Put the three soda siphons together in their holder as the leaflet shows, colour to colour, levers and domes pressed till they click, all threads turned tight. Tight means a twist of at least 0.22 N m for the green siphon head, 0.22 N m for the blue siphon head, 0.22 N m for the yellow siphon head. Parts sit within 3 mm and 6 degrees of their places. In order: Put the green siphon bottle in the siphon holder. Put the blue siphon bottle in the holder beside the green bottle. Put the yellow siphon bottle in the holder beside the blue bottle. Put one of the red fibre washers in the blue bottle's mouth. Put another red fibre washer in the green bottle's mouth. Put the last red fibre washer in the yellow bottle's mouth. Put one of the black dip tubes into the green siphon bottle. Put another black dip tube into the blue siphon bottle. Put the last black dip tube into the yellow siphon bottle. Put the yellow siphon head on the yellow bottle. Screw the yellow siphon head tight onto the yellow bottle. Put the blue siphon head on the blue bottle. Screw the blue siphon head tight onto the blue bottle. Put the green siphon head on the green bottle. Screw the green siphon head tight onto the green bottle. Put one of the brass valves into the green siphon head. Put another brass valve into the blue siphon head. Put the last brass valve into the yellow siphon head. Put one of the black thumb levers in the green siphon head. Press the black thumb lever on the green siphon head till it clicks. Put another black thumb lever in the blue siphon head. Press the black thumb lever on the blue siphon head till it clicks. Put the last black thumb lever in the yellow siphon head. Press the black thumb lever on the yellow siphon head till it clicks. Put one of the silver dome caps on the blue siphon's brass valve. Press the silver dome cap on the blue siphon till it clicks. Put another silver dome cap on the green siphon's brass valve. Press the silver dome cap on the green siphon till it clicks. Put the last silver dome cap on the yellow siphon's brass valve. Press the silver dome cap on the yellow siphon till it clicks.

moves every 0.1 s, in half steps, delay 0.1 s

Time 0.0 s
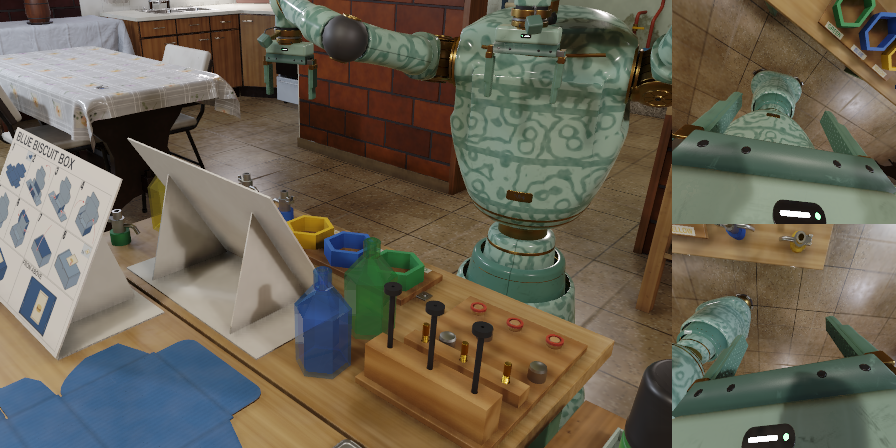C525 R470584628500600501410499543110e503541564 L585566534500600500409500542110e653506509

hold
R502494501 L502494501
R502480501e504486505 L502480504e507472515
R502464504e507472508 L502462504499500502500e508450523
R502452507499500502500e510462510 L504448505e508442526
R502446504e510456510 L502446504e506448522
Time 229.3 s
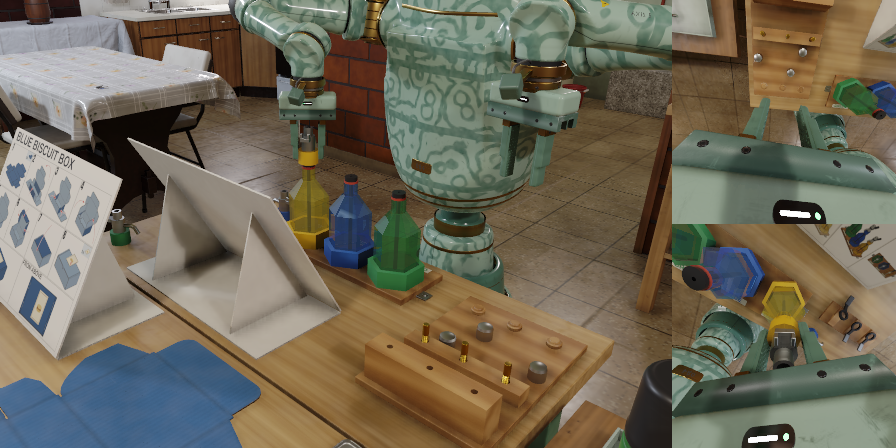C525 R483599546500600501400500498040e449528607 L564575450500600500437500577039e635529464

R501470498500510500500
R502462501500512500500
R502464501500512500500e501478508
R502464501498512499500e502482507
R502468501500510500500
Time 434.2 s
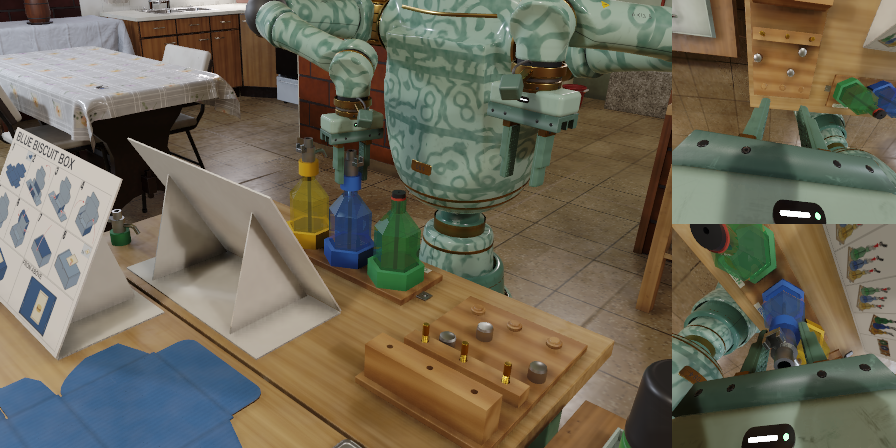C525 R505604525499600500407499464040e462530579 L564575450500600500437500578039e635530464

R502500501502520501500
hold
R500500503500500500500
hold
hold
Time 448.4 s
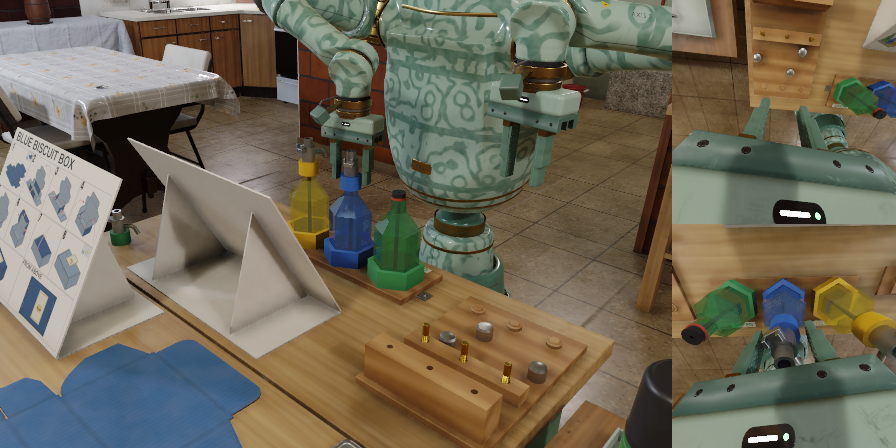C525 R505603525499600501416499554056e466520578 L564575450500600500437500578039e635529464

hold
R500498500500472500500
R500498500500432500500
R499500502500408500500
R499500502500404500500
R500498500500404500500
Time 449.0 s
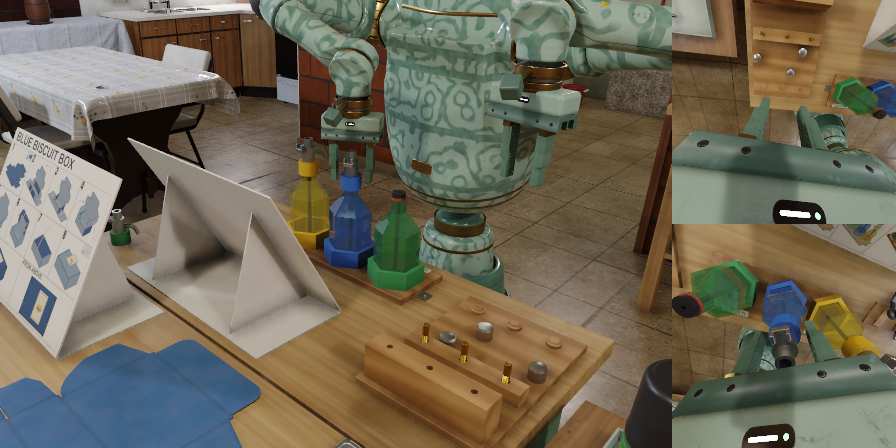C525 R505603525499600501401499515056e464524578 L564575450499600500437500578039e635529464

R500498500500406500500
R500500500500432500500
R500500500500470500500
hold
R502500501499500502460
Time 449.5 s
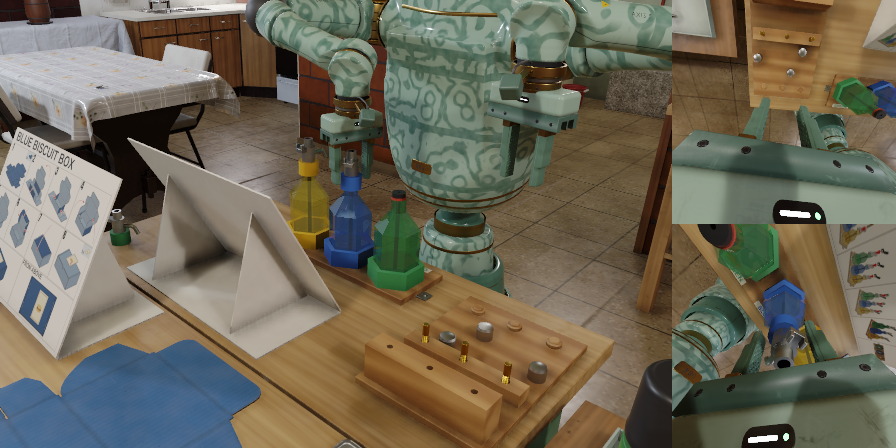C525 R505603525500600501413500451056e462531579 L564575450500600500437500578039e635529464

R500500503499500502460
R500500503500502500460
R500500500500502500490
R500498500502500501490
R500498500502500501490
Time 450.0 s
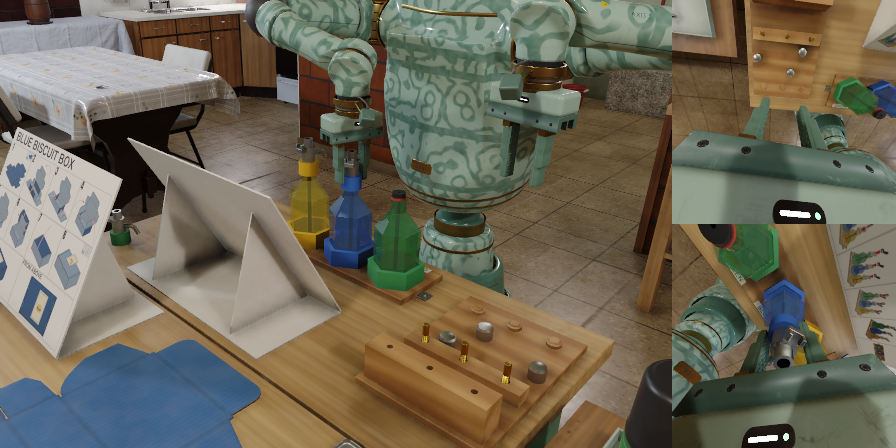C525 R505603525500600500413500450041e462531580 L564575450500600500437500578039e635529464

hold
hold
hold
hold
R502498501499496502500
R502498501499492502500
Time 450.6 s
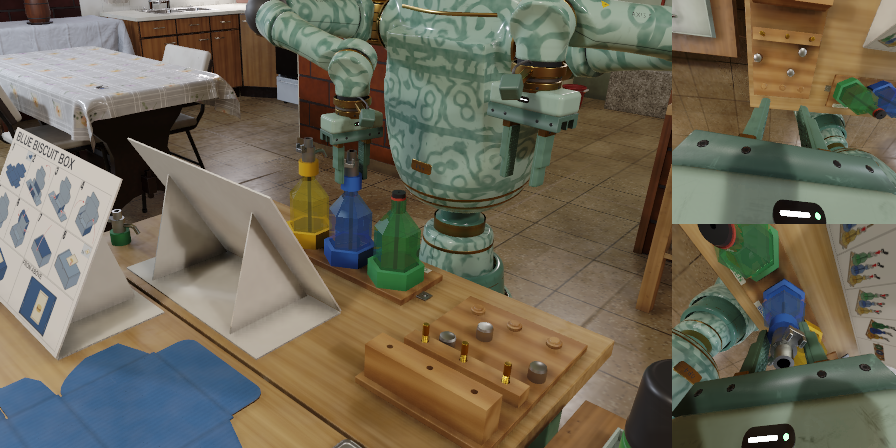C525 R505603525500600501413500450041e462531580 L564575450500600500437500578039e635529464

R500498500500490500500
R500498500500488500500
R500498500502486501500
R500500500500486503500
R501500498499488502500
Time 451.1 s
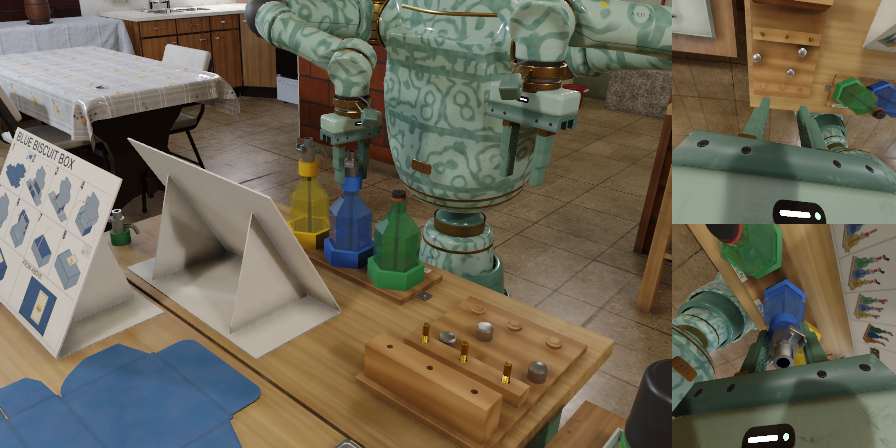C525 R505603525500600501417501445041e462532580 L564575450500600500437500578039e635529464

R501500498499488502500
R501500498499488502500
R501500498499486504500
R501500498499486504500
R501500498499486504500
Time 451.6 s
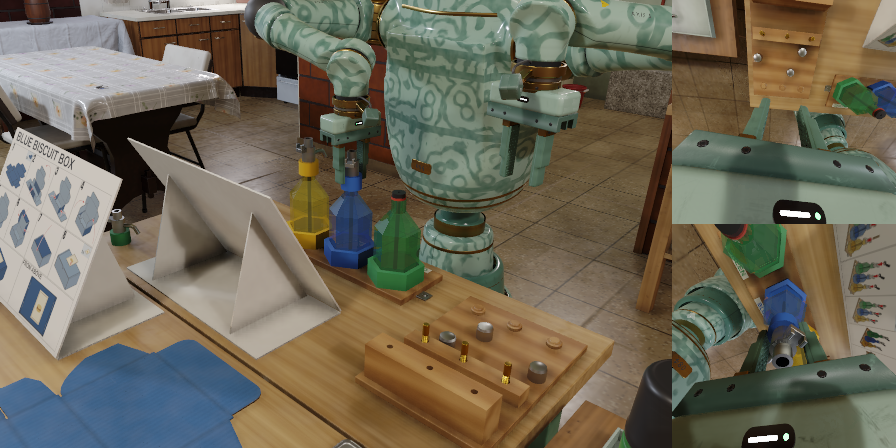C525 R505603525501600501419501441041e462532580 L564575450500600500437500578039e635529464

R501500498499486504500
hold
R501500498499486504500
hold
R501500498499486504500
hold
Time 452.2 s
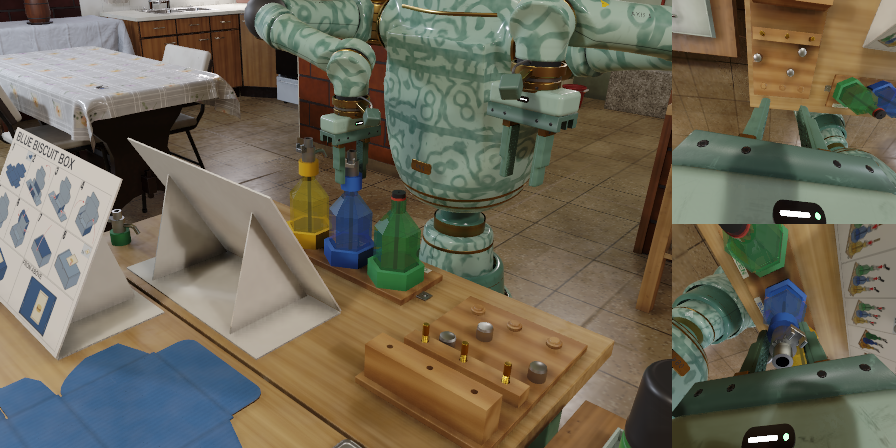C525 R505603525501600501420501439041e461533580 L564575450500600500437500578039e635529464

R501500498499486504500
hold
R501500498499486504500
hold
R501500498499486504500
hold
R501500498499484504500
hold
R501500498499482504500
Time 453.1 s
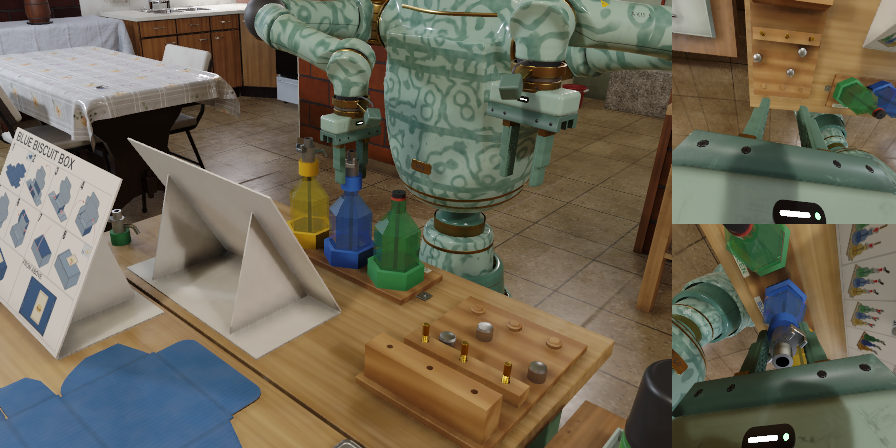C525 R505603525501600501422501437041e461533580 L564575450500600500437500578039e635529464

R501500498499482504500
hold
R501500498499484504500
hold
hold
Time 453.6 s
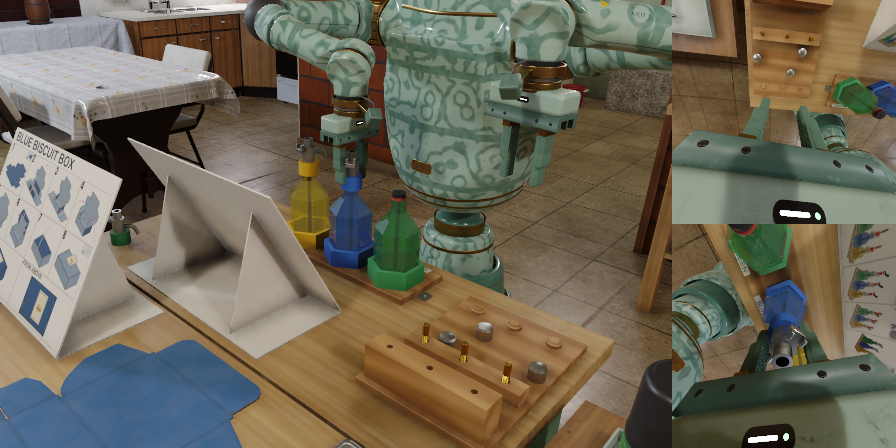C525 R505603525501600501424501435041e461533580 L564575450500600500437500578039e635529464

R501500498499486504500
R501500498499486504500
R501500498499484504500
R501500498499484504500
R501500498499484504500
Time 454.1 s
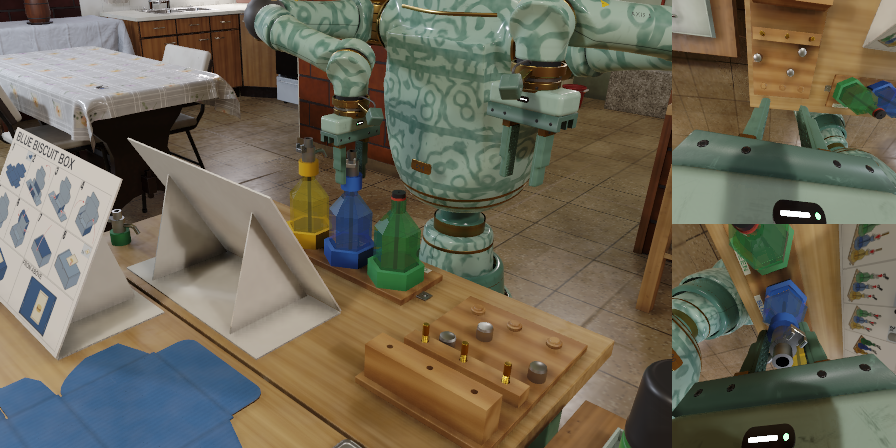C525 R505603525501600501426501433041e461533580 L564575450500600500437500578039e635529464

R501500498499484504500
R501500498499484504500
R501500498499484504500
R501500498499484504500
R501500498499486504500
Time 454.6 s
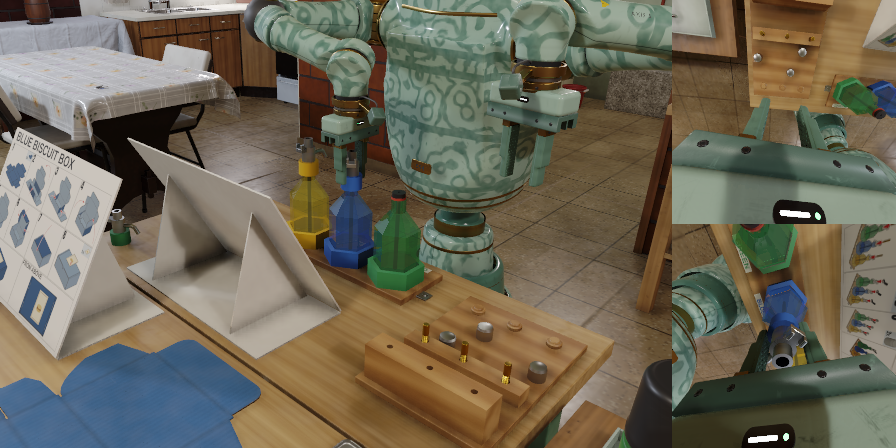C525 R505603525501600501430501429041e461534580 L564575450500600500437500578039e635529464

R501500498499486504500
R501500498499486504500
R501500498499486504500
R501498498499484504500
R501498498499482504500
